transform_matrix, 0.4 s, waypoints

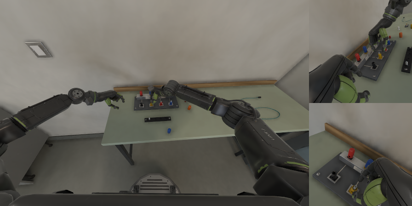R 583 22 61, -8 31 -95, 96 27 0, 14, tips 15 26 124, 15 66 125, 7 44 71, -10 41 62, -22 41 55. L 520 220 93, 0 -45 -89, -77 57 -29, 22, tips 15 -21 124, 15 -73 125, 6 -44 74, -10 -40 66, -21 -39 60. Base. Camera 103 3 580, 66 0 -75, 1 -100 0
right matrix: -0.258 0.963 -0.083 0.583 0.910 0.271 0.314 0.022 0.325 0.005 -0.946 0.061; gripper: 0.014; thumb: 0.015 0.026 0.124; index: 0.015 0.066 0.125; middle: 0.007 0.044 0.071; ring: -0.010 0.041 0.062; little: -0.022 0.041 0.055
left matrix: -0.642 -0.767 0.001 0.520 -0.684 0.573 -0.452 0.220 0.346 -0.291 -0.892 0.093; gripper: 0.022; thumb: 0.015 -0.021 0.124; index: 0.015 -0.073 0.125; middle: 0.006 -0.044 0.074; ring: -0.010 -0.040 0.066; little: -0.021 -0.039 0.060
base: 0.000 0.000 0.000

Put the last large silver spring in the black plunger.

right matrix: -0.212 0.975 -0.073 0.518 0.920 0.224 0.323 0.017 0.331 0.001 -0.944 0.080; gripper: 0.010; thumb: 0.015 0.029 0.124; index: 0.015 0.064 0.126; middle: 0.006 0.044 0.074; ring: -0.010 0.041 0.065; little: -0.022 0.041 0.057
left matrix: -0.642 -0.767 0.001 0.520 -0.684 0.573 -0.451 0.220 0.346 -0.290 -0.892 0.094; ring: -0.010 -0.041 0.065
